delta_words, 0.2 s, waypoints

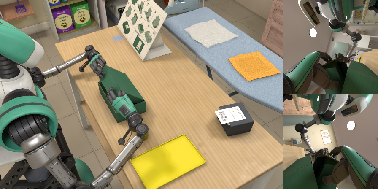R -127 895 869, -11 31 94, -69 -71 15, 74, tips 14 2 124, 24 91 125, 6 91 125, -10 40 66, -22 40 60. L -200 899 1022, 70 30 -65, 27 73 63, 72, tips 15 -3 124, 24 -90 125, 6 -91 125, -10 -41 65, -22 -39 59. Base. Camera 1026, -2 71 70, 100 3 0

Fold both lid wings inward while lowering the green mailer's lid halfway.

R right 0 tipnear 2 cw 1 tipright 1 close 3t500503500i500500500m501500500r500500500l500500500 L down 1 tipaway 2 ccw 2 tipleft 1t500501501i499498501m500500501r500500500l501500499 B500500500
